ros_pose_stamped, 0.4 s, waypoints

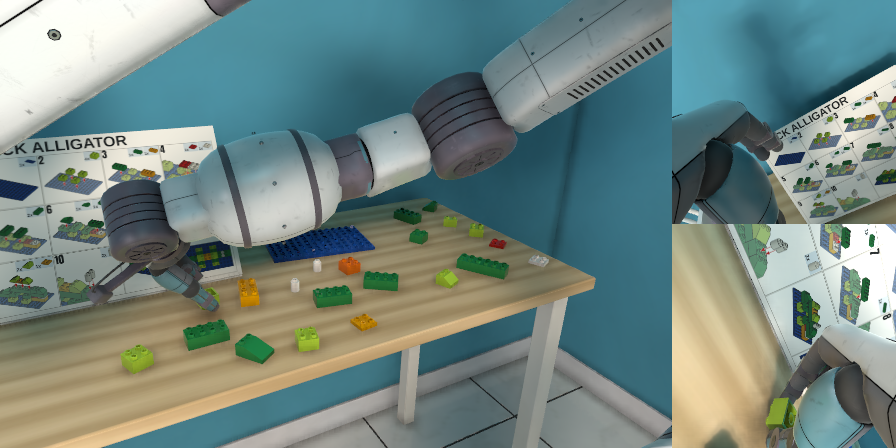R 600 242 769, 1 -57 -82, 100 2 0, 12, tips 21 35 153, 23 81 155, 9 54 85. L 637 451 1133, 0 0 -100, -100 0 0, 119, tips 21 14 152, 30 -130 154, 6 -130 154. Base. Camera -151 461 1199, 78 -50 -37, -53 -85 1
right_pose: {position: {x: 0.6003, y: 0.2424, z: 0.7695}, orientation: {x: 0.669, y: 0.681, z: -0.207, w: 0.213}}
right_gripper: {position: 0.0123}
right_thumb: {thumb_x: 0.0214, thumb_y: 0.0352, thumb_z: 0.1530}
right_index: {index_x: 0.0232, index_y: 0.0813, index_z: 0.1550}
right_middle: {middle_x: 0.0089, middle_y: 0.0545, middle_z: 0.0846}
left_pose: {position: {x: 0.6368, y: 0.4510, z: 1.1327}, orientation: {x: -0.707, y: 0.707, z: -0.001, w: 0.000}}
left_gripper: {position: 0.1190}
left_thumb: {thumb_x: 0.0214, thumb_y: 0.0135, thumb_z: 0.1519}
left_index: {index_x: 0.0299, index_y: -0.1296, index_z: 0.1536}
left_middle: {middle_x: 0.0058, middle_y: -0.1301, middle_z: 0.1545}
base: {forward: 0.0000, left: 0.0000, turn_left: 0.000}

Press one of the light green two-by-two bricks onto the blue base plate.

right_pose: {position: {x: 0.6014, y: 0.2434, z: 0.7846}, orientation: {x: 0.699, y: 0.690, z: -0.134, w: 0.135}}
right_gripper: {position: 0.0000}
right_thumb: {thumb_x: 0.0224, thumb_y: 0.0443, thumb_z: 0.1510}
right_index: {index_x: 0.0242, index_y: 0.0720, index_z: 0.1531}
right_middle: {middle_x: 0.0088, middle_y: 0.0551, middle_z: 0.0790}
left_pose: {position: {x: 0.6367, y: 0.4515, z: 1.1323}, orientation: {x: -0.707, y: 0.707, z: -0.002, w: -0.002}}
base: {forward: 0.0001, left: -0.0001, turn_left: 0.000}
